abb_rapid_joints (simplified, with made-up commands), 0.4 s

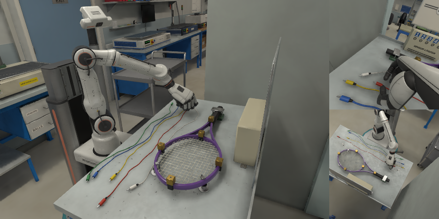R joints -53 -11 127 -43 40 72, 397 388 21, -4 31 -95, 100 0 -4, 10, tips 24 44 156, 25 89 157, 9 62 105, -14 57 94, -30 55 84. Torso joints 288. Base. Camera 869 -755 619, -43 79 -44, 89 46 -5
MoveAbsJ [-53.3,-10.7,126.7,-43.4,39.7,72.4], v10, fine, tool0;
g_MoveTo 9.7;
Set_thumb [23.8,44.2,155.9];
Set_index [25.0,88.6,156.5];
Set_middle [8.9,61.8,105.3];
Set_ring [-14.0,57.5,93.8];
Set_little [-30.2,55.3,84.2];
Set_torso [288.3];
Set_base [0.0,0.0,0.0];

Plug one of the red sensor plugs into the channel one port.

MoveAbsJ [-51.2,-14.1,128.3,-40.7,40.5,67.5], v60, fine, tool0;
g_MoveTo 8.7;
Set_thumb [24.7,45.5,155.2];
Set_index [24.9,88.0,156.4];
Set_middle [8.7,61.5,104.7];
Set_ring [-14.1,57.4,93.2];
Set_little [-29.9,55.2,84.2];
Set_base [-0.2,-0.1,0.0];
